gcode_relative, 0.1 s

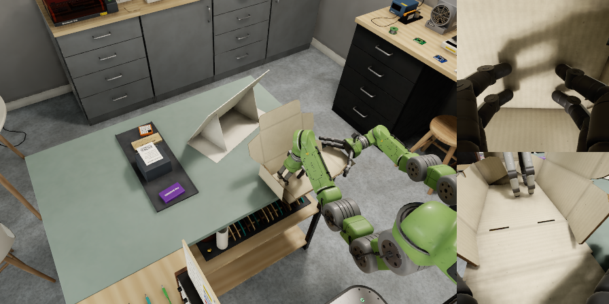R 614 -139 890, 17 96 -22, 98 -18 0, 126, tips 18 -101 127, 18 103 128, -18 103 128, -18 -103 129. L 622 75 879, 10 0 -99, -3 100 0, 49, tips 18 33 147, 18 -32 146, -18 -33 147, -18 33 146. Base. Camera -27 791 2075, 57 -35 -75, -51 -86 1

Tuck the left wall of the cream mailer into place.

T1 G91 G1 X0.2 Y4.9 Z0.5 A0.1 B-0.1 C0.5 S126.1
T2 G91 G1 X0.0 Y0.0 Z0.0 A0.0 B0.0 C0.0 S51.7
